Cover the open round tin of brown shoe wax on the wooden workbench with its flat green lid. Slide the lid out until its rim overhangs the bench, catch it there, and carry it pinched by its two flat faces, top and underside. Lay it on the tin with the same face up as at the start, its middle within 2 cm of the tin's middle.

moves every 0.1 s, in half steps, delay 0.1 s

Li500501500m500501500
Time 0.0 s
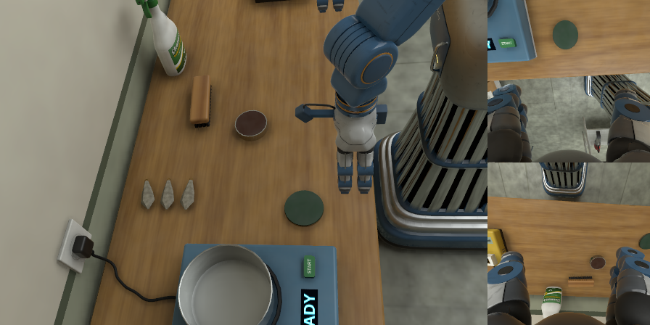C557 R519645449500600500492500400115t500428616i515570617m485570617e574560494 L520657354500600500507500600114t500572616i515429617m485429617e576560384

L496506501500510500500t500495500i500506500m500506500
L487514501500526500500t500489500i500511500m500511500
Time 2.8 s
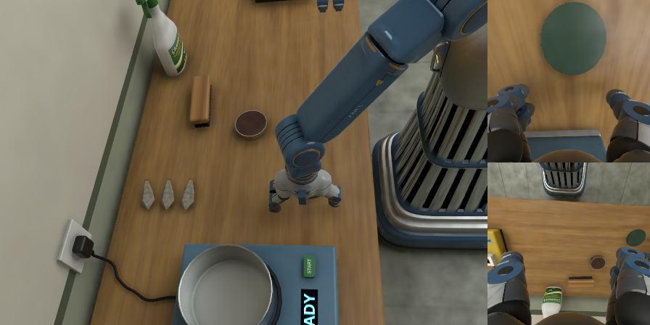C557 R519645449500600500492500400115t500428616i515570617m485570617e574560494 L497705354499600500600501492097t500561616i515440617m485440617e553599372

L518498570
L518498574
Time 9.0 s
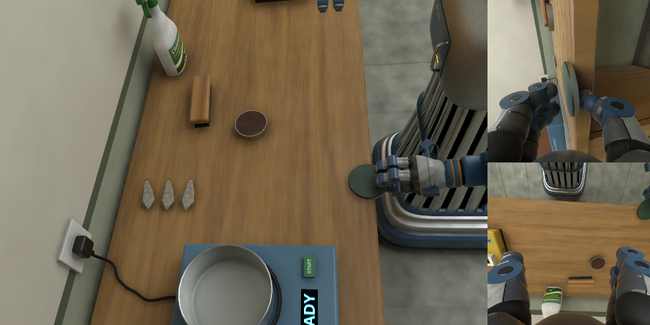C557 R519645449500600500493500400115t500428616i515570617m485570617e574560494 L541713366402521508521598499021t500522616i515477617m485477617e586629338

Lt500495500i500506500m500506500
Lt500495500i500506500m500506500
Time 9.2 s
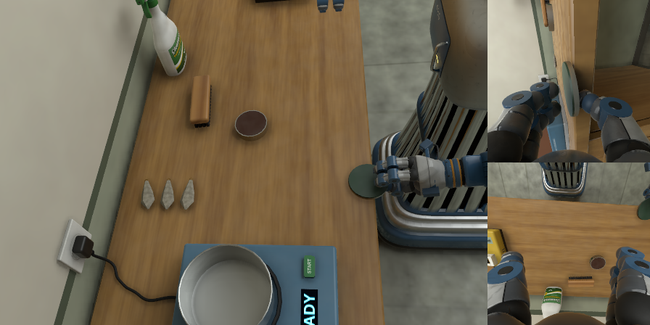C557 R519645449500600500492500400115t500428616i515570617m485570617e574560494 L541713366402521508521598499018t500520616i515479618m485479618e586629338

Lt500495500i500506500m500506500
Lt500495500i500507502m500507502
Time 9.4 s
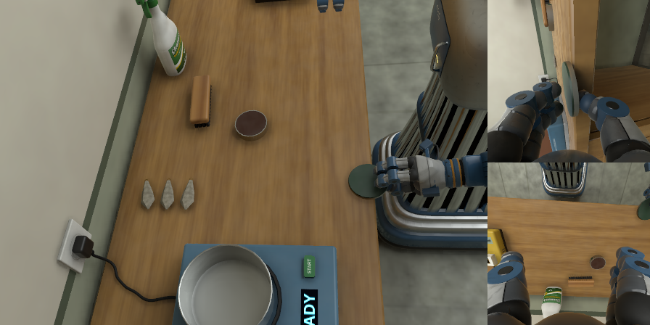C557 R519645449500600500493500400115t500428616i515570617m485570617e574560494 L541713366402521508521598499013t500518616i515482618m485482618e586629338

Lt500495500i500507502m500507502
Lt500495500i500508500m500508500
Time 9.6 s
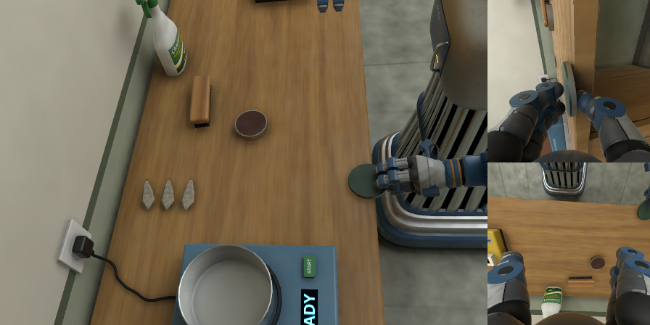C557 R519645449500600500492500400115t500428616i515570617m485570617e574560494 L541713366402521508521598499007t500515616i515485619m485485619e586629338

Lt500495500i500508499m500508499
Lt500496497i500505497m500505497
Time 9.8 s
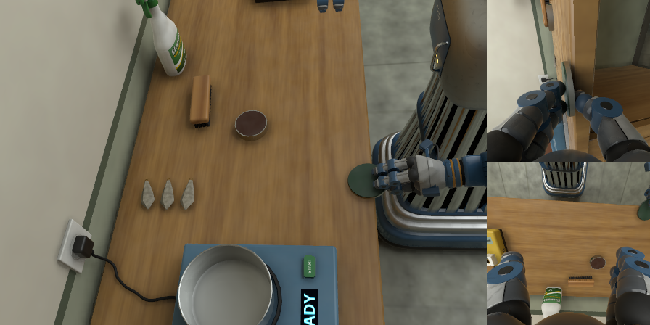C557 R519645449500600500493500400115t500428616i515570617m485570617e574560494 L541713366402521508521598499002t500513616i515487621m485487621e586629338

Lt500490492i500510494m500510494
Lt500484487i500516490m500516490
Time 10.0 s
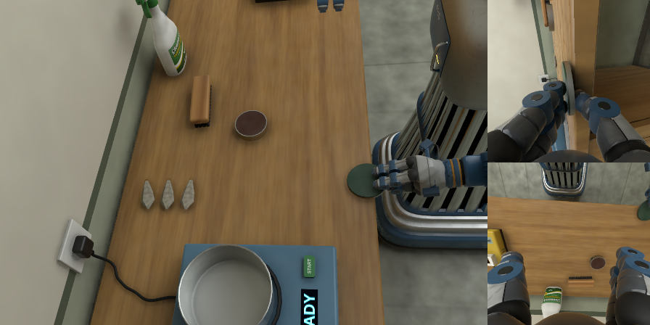C557 R519645449500600500492500400115t500428616i515570617m485570617e574560494 L541713366402520508520598499001t500513617i515489621m485489621e586629338

Lt500482486i500515490m500514490
Li500513491
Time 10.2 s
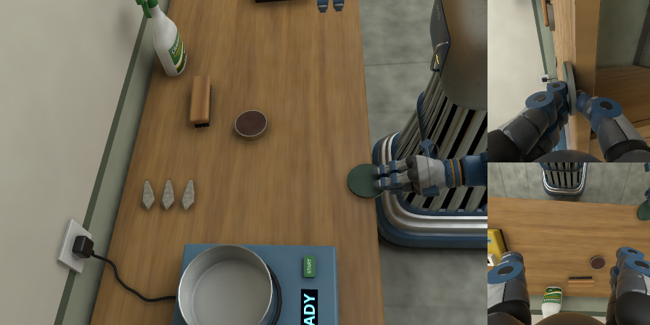C557 R519645449500600500492500400115t500428616i515570617m485570617e574560494 L541713366402520508520598499000t500513616i515492620m485492620e586629338

L502492499
L502476499t500486489i500515490m500514490
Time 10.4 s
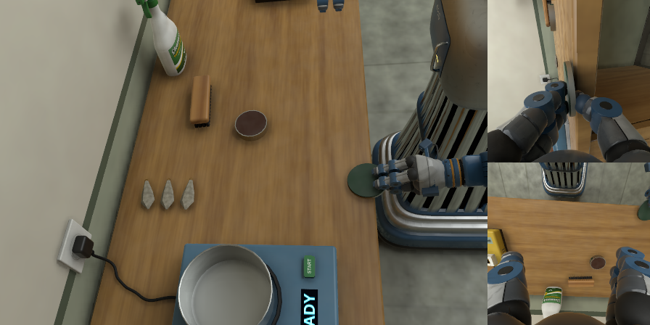C557 R519645449500600500492500400115t500428616i515570617m485570617e574560494 L541712366402519508519598499000t500510614i515490620m485490620e586628338

L496454501
L485436502t500488492m500515491
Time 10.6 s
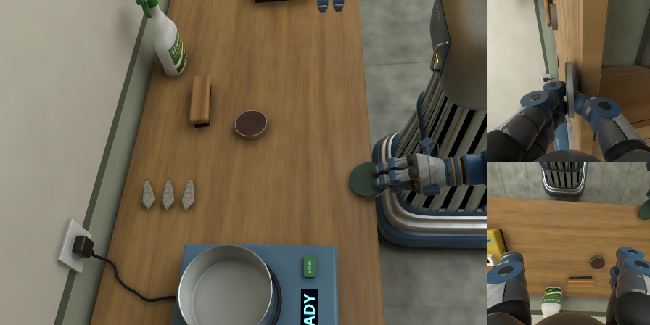C557 R519645449500600500493500400115t500428616i515570617m485570617e574560494 L541710366402520508520598499000t500509613i515490620m485490619e586627338

L469436508
L461448512
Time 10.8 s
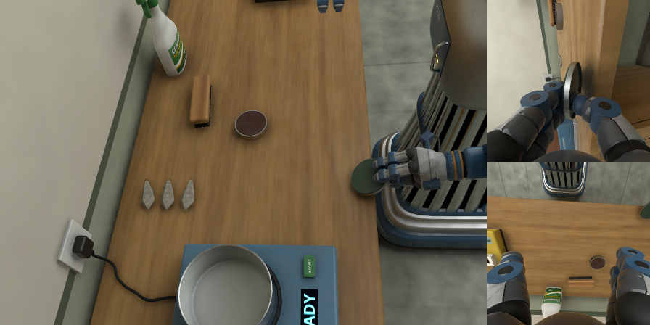C557 R519645448500600500493500400115t500428616i515570617m485570617e574560494 L539703366402520507520598499000t500508613i515491619m485490619e586619338

L475472507
L491490502
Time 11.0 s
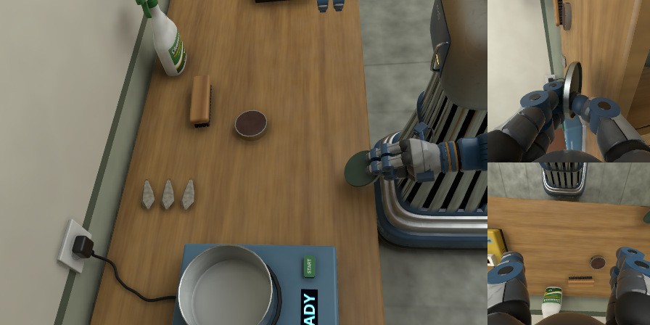C557 R519645449500600500492500400115t500428616i515570617m485570617e574560494 L535698368402521508521598499000t500508613i515491620m485490620e584613340

hold
L502500501
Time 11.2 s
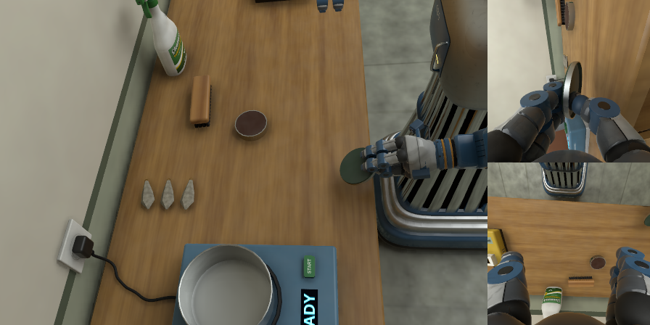C557 R519645449500600500492500400115t500428616i515570617m485570617e574560494 L534696368402521508521598499000t500508613i515490620m485490620e584612340

Lt500490493i500515490m500516490
hold
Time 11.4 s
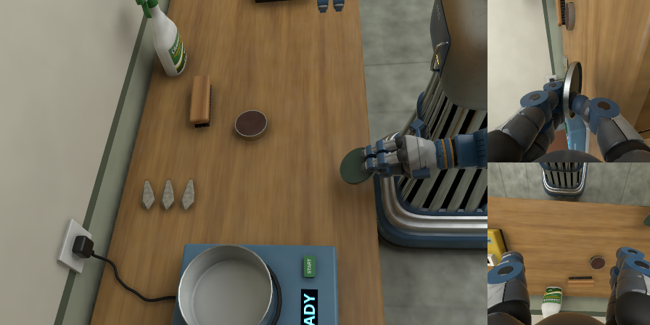C557 R519645449500600500493500400115t500428616i515570617m485570617e574560494 L534696368402521508521598499000t500508613i515490620m485490620e584612340

L490494507
L472484519
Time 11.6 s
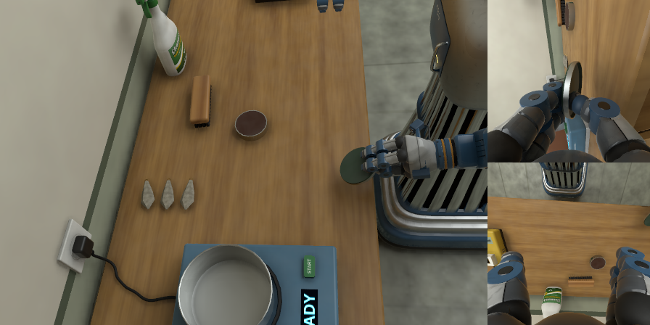C557 R519645449500600500492500400115t500428616i515570617m485570617e574560494 L534696368402521508521598499000t500508613i515490619m485490620e584612340

L450478536
L430474549500502500500
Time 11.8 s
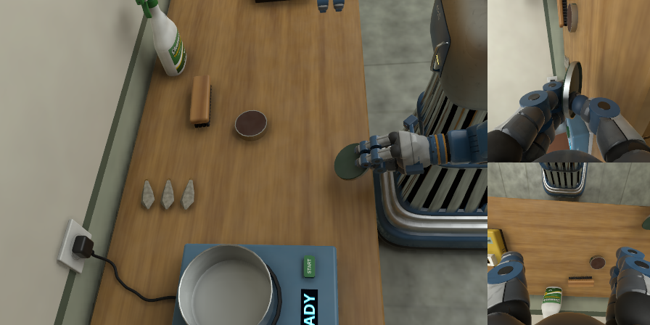C557 R519645448500600500492500400115t500428616i515570617m485570617e574560494 L528694372402521508521598499000t500508613i515490619m485490620e580610342

L419476558
L416482559
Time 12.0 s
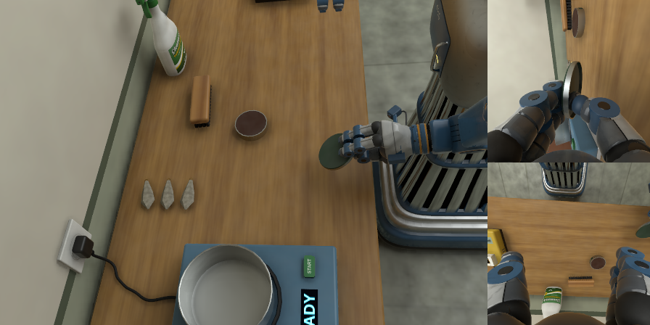C557 R519645449500600500492500400115t500428616i515570617m485570617e574560494 L521692377403521509521598498000t500508613i515490619m485490620e577609344

L416488561499500502500
L414490561
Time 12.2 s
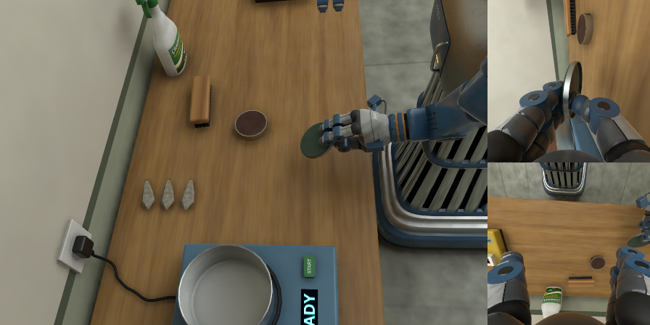C557 R519645449500600500492500400115t500428616i515570617m485570617e574560494 L512690384402520509520598498000t500508613i515490619m485490620e572608348

L416494561500502500500
L416498561t500491494i500516490m500517489
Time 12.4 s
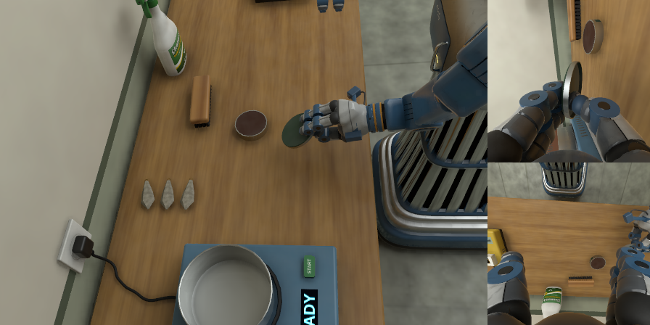C557 R519645449500600500492500400115t500428616i515570617m485570617e574560494 L500689392402520509520598498000t500508613i515490619m485490620e563609355

L416504561
L416508559500500500500
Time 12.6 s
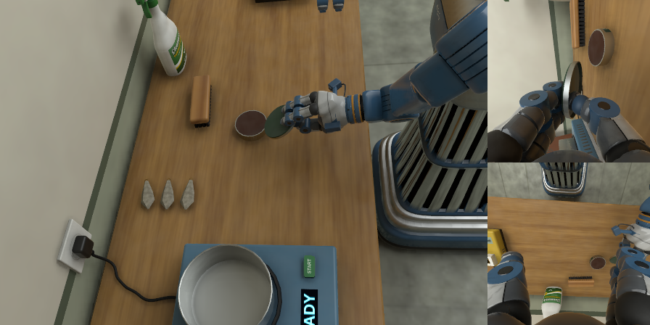C557 R519645449500600500492500400115t500428616i515570617m485570617e574560494 L492690398402520510520598498000t500508613i515490620m485490620e561610357

L424512553
L437514544500502500500
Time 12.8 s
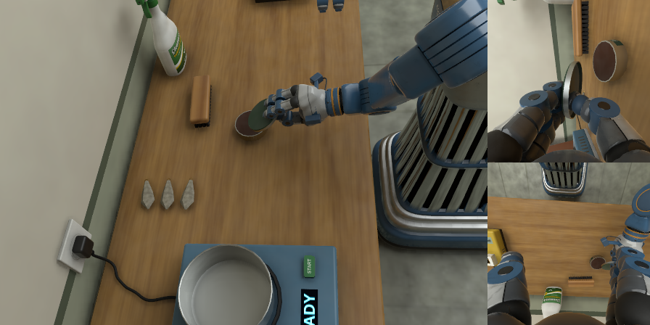C557 R519645449500600500493500400115t500428616i515570617m485570617e574560494 L481691405402519510519598498000t500508613i515490620m485490620e553614365

L456514531
L474512519
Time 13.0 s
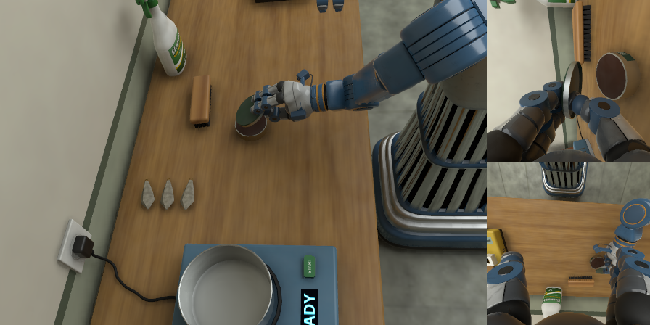C557 R519645449500600500493500400115t500428616i515570617m485570617e574560494 L476693409402519511519598498000t500508613i515490620m485490620e550617368

L487508511
hold
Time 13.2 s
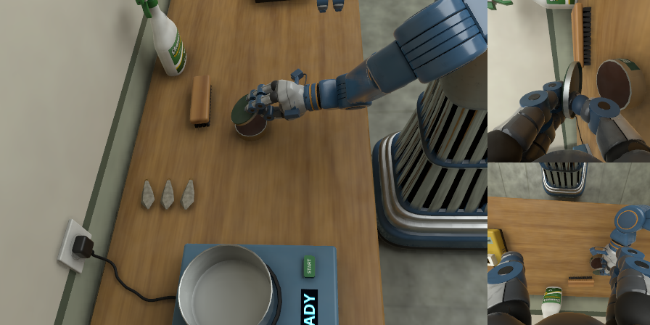C557 R519645449500600500493500400115t500428616i515570617m485570617e574560494 L474694411402519510519598498000t500508613i515490620m485490620e550618369

L500500500
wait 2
Lt500492495i500517489
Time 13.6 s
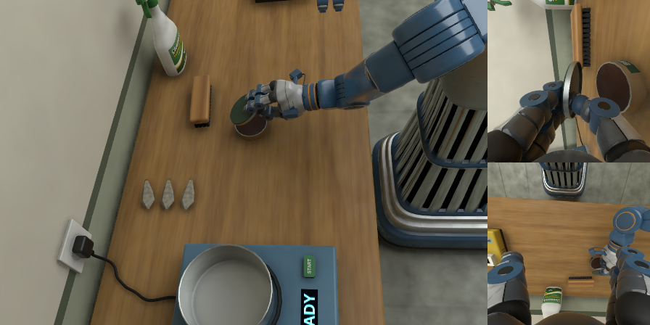C557 R519645449500600500493500400115t500428616i515570617m485570617e574560494 L474694411402520511519598498000t500508613i515490620m485490620e549618370

L502502501
L506520500
L511536499
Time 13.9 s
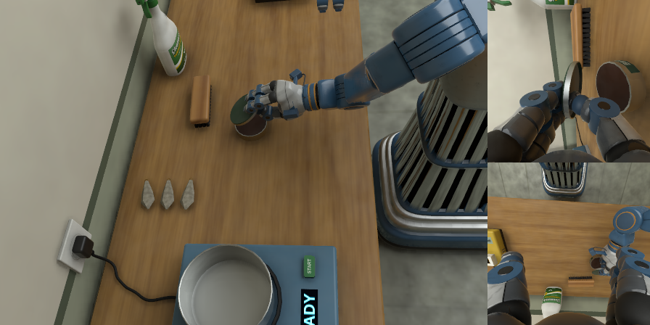C557 R519645449500600500493500400115t500428616i515570617m485570617e574560494 L474694411402520511519598498000t500508613i515490620m485490620e549618370

L508532500
L504518501t500494496i500513492m500513492
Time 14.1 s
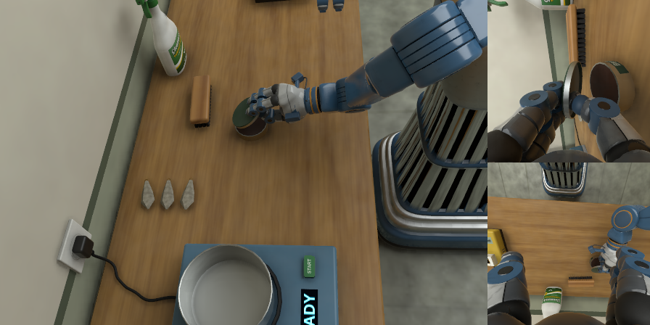C557 R519645449500600500492500400115t500428616i515570617m485570617e574560494 L475698411403520511519598498000t500508613i515490619m485490620e549622370

L504506499500500494500t500498499i500505498m500505498
L506496500498500485500t500501500i500499499m500499499
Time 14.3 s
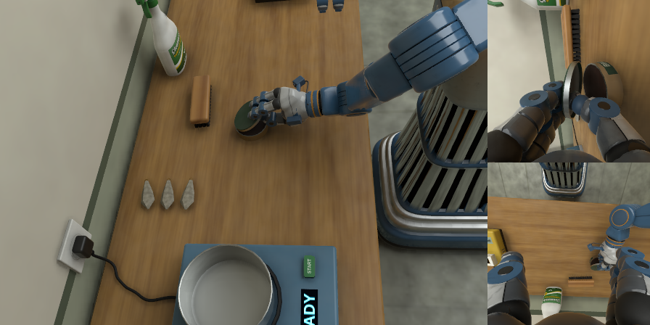C557 R519645449500600500493500400115t500428616i515570617m485570617e574560494 L475701411403520511520598498000t500508613i515490620m485490620e549623370

L502494501498500477500t500501500i500497498m500497498
L500500500498500472500t500502500i500495499m500495499
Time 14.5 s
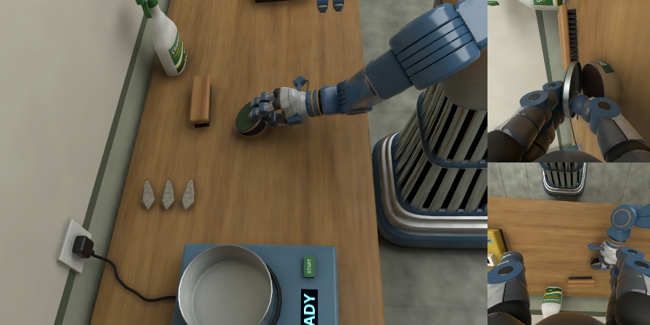C557 R519645448500600500493500400115t500428616i515570617m485570617e574560494 L476700411404527510527596497000t500509614i515489620m485488620e549618371

L500502500496500470500t500503500i500497498m500497498
L502504501497500468500t500507500i500494498m500494498
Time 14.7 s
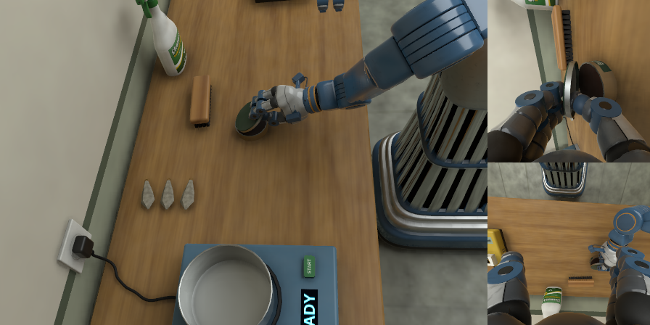C557 R519645449500600500492500400115t500428616i515570617m485570617e574560494 L476701411408537510537593496001t500510614i515487619m485487619e549613372

L504506501497500468500t500512501i500491499m500491499
L506508500498500470500t500510502i500493500m500493500
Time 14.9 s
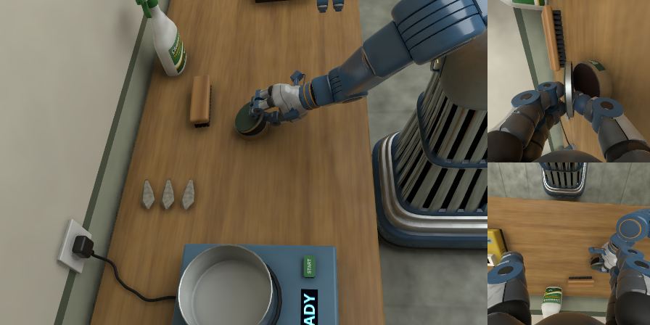C557 R519645449500600500492500400115t500428616i515570617m485570617e574560494 L476701411413549509548587495006t500513614i515485617m485485617e548608374

L508506500498500479500
L513502499498500485500t500504501
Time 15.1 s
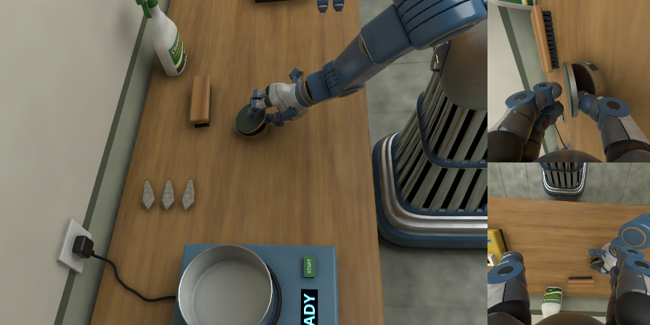C557 R519645449500600500492500400115t500428616i515570617m485570617e574560494 L476702411417556509555583494015t500519615i515481617m485481617e548606375

L515504498m500499500
L513506498
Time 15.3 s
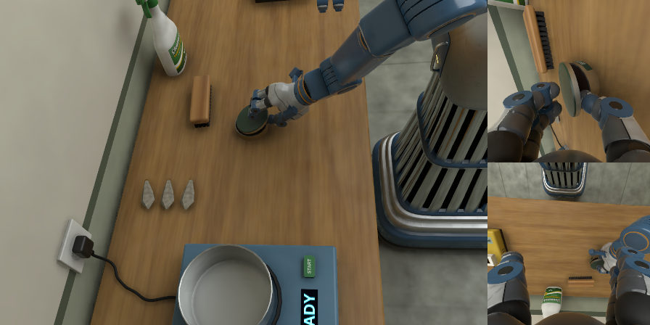C557 R519645449500600500493500400115t500428616i515570617m485570617e574560494 L478702411421561509561579493020t500522616i515479618m485479618e548603377

L511512499501500498500
L508514500
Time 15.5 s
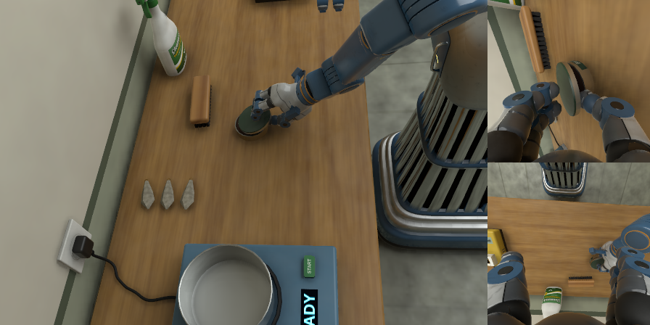C557 R519645449500600500493500400115t500428616i515570617m485570617e574560494 L479703410421561508561579493021t500522616i515479618m485479618e548603376

L508514500
L511512499
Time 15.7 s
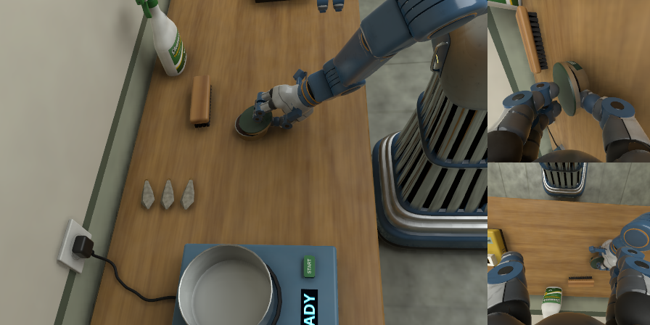C557 R519645449500600500493500400115t500428616i515570617m485570617e574560494 L480705410422562509562579493021t500523616i515479618m485479617e548604376

L515508498
L518500497
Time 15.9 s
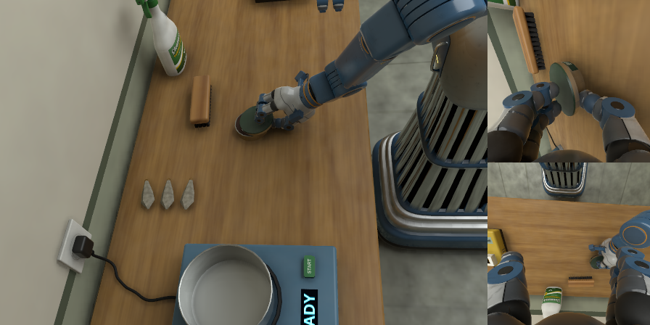C557 R519645449500600500493500400115t500428616i515570617m485570617e574560494 L481706410422562509561579493021t500523616i515479618m485479617e548605376

L511494499
L500492500
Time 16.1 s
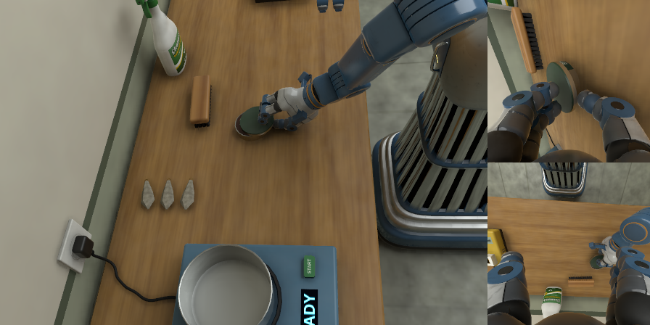C557 R519645449500600500493500400115t500428616i515570617m485570617e574560494 L483706410422562509561579493021t500523616i515479618m485479617e549605375

L489494503
L485498502
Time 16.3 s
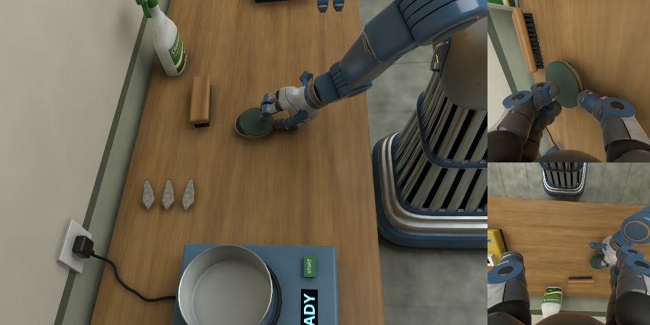C557 R519645449500600500493500400115t500428616i515570617m485570617e574560494 L483706410422562509561579493021t500523616i515479618m485479617e549605375

L485500502
L489498501
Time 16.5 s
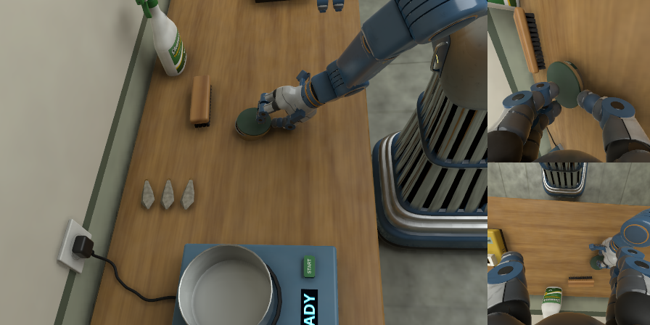C557 R519645449500600500492500400115t500428616i515570617m485570617e574560494 L481705410422562509561579493021t500523616i515479618m485479617e548605376

L496498501
hold
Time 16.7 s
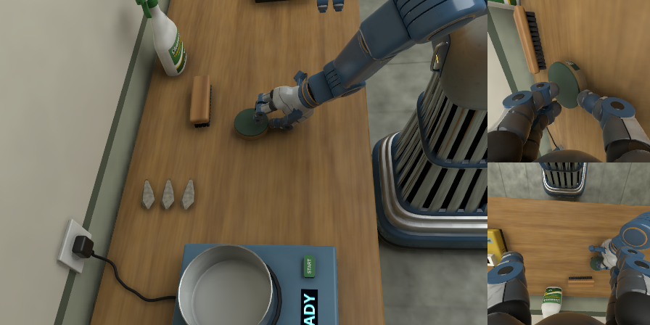C557 R519645449500600500492500400115t500428616i515570617m485570617e574560494 L480705410422562509562579493021t500523616i515479618m485479617e548605376

hold
L513494499t500503500i500497500m500497500
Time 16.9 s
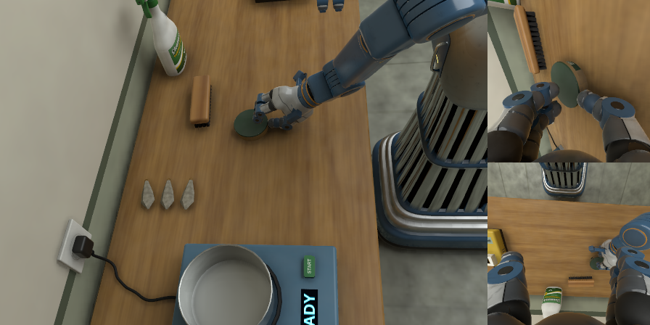C557 R519645449500600500493500400115t500428616i515570617m485570617e574560494 L480705410422562509562579493021t500523616i515479618m485479617e548605376

L526486497t500508500i500491500m500492500e513486485
L541468495t500512500i500488500m500488500
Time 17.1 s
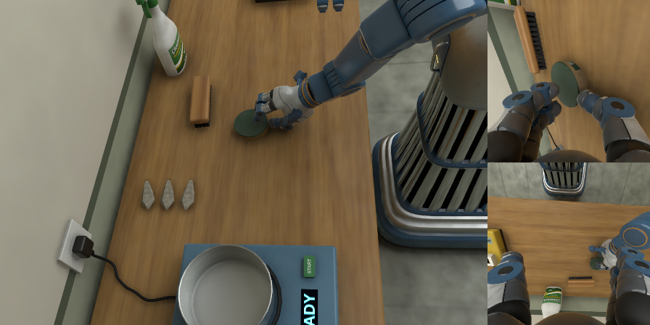C557 R519645449500600500492500400115t500428616i515570617m485570617e574560494 L481704410422562509561579493023t500524616i515478618m485478617e549603375

L550452493
L547440497
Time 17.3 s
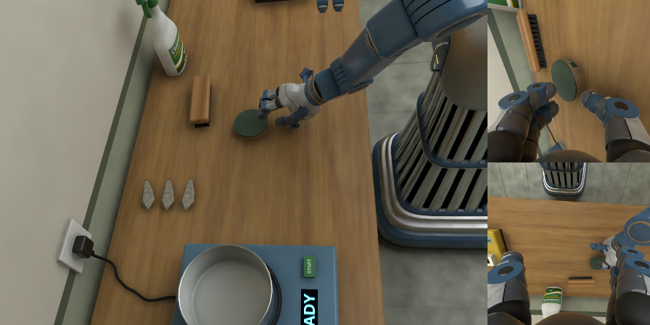C557 R519645448500600500493500400115t500428616i515570617m485570617e574560494 L486700409422562509561579493036t500531616i515471618m485472617e552598373

L538438496
L527448499
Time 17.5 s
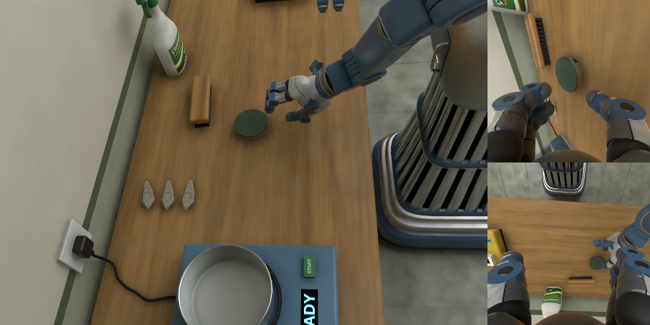C557 R519645449500600500493500400115t500428616i515570617m485570617e574560494 L491693409422562509561579494044t500534616i515468618m485468617e556591373

L519460499
L508478500
